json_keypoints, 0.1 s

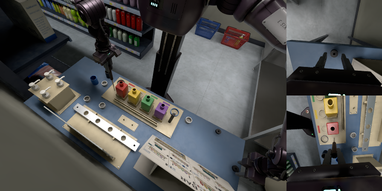R 342 -170 209, 0 1 -100, 100 0 0, 16. L 385 632 30, -1 0 -100, 100 -1 -1, 47. Base. Camera 677 227 719, -48 -25 -84, -53 85 4
{"right": {"points": [342.0, -170.2, 329.0, 323.7, -169.6, 209.1, 360.1, -169.5, 209.0]}, "left": {"points": [385.7, 632.5, 149.5, 418.6, 631.8, 29.3, 351.4, 632.2, 29.7]}, "base": [0.0, 0.0, 0.000]}

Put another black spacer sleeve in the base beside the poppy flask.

{"right": {"points": [341.8, -176.4, 320.7, 331.5, -173.2, 200.7, 351.7, -173.1, 200.7]}, "left": {"points": [385.5, 632.3, 149.8, 418.4, 631.7, 29.7, 351.3, 632.0, 30.0]}}
